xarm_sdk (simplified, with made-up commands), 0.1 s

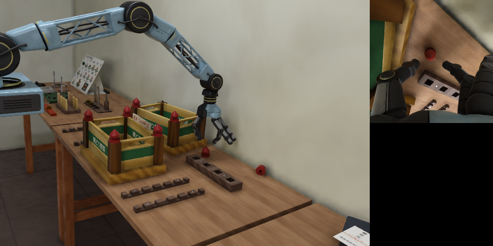R 922 -98 95, 1 -3 -100, 50 -86 3, 56, tips 0 -41 176, 30 122 159, 0 38 178, -30 124 157. Base. Camera -97 -1284 648, 57 77 -30, 82 -57 7
arm.set_servo_cartesian([921.5, -98.1, 94.6, 178.2, 0.2, 30.1])
arm.set_gripper_position(310)
arm.move_thumb(0.0, -40.7, 175.8)
arm.move_index(30.3, 122.4, 159.1)
arm.move_middle(0.0, 38.3, 178.1)
arm.move_ring(-30.3, 124.5, 157.2)
base.move(0.0, 0.0, 0.0)

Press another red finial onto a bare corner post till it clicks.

arm.set_servo_cartesian([920.7, -98.3, 83.3, 177.9, 0.0, 30.1])
arm.set_gripper_position(309)
arm.move_thumb(0.0, -40.8, 176.2)
arm.move_index(30.3, 125.6, 155.9)
arm.move_middle(0.0, 37.9, 178.0)
arm.move_ring(-30.3, 124.4, 157.4)
